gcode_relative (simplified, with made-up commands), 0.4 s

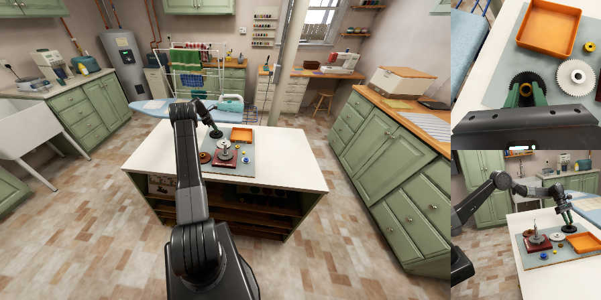R 773 -277 67, -4 -50 -87, -100 8 0, 27. Camera -88 -30 669, 70 -26 -67, -35 -94 0

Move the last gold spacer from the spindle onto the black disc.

G91 G1 X-1.5 Y0.3 Z-8.8 A0.0 B0.0 C0.0 S0.0
